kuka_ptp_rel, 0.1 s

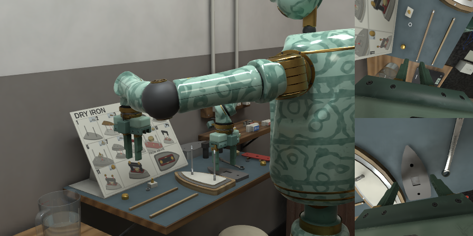R joints 85 24 -108 114 97 -87 135, 353 -68 41, -1 1 -100, -28 -96 -1, 82. L joints 85 50 -83 95 -132 110 91, 497 280 152, -1 0 -100, -99 14 1, 28. Torso joints 371. Base. Camera -249 1285 525, 49 -84 -21, -87 -50 -3

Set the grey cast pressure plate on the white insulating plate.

R: PTP_REL {A1 -0.16, A2 -0.11, A3 -0.43, A4 1.13, A5 -0.68, A6 -0.05, A7 1.42}
R: GRIP(85.2)
L: PTP_REL {A1 0.00, A2 0.03, A3 0.01, A4 0.05, A5 0.00, A6 0.00, A7 0.02}
